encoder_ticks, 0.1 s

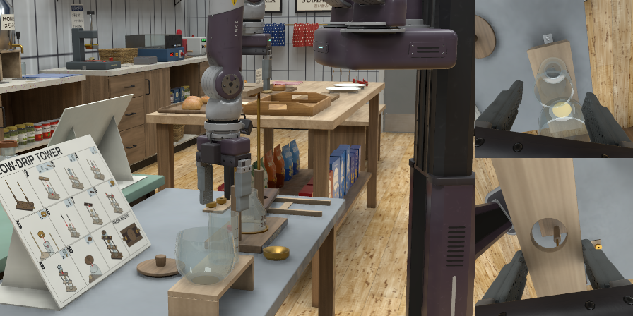R joints -20 11 34 123 0 11 127, 301 -100 374, 0 0 -100, 95 -30 0, 71. L joints 26 53 34 90 0 3 24, 364 338 192, 0 0 -100, -76 65 0, 80. Torso joints 911. Base. Camera 354 1727 527, -1 -98 -18, -100 1 -1
1818,2175,2437,3452,2052,2172,3498,71,2345,2648,2437,3069,2045,2086,2321,80,911,0,0,2048

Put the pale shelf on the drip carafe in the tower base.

1818,2176,2440,3453,2054,2167,3497,61,2345,2648,2437,3068,2045,2087,2321,80,911,0,0,2048
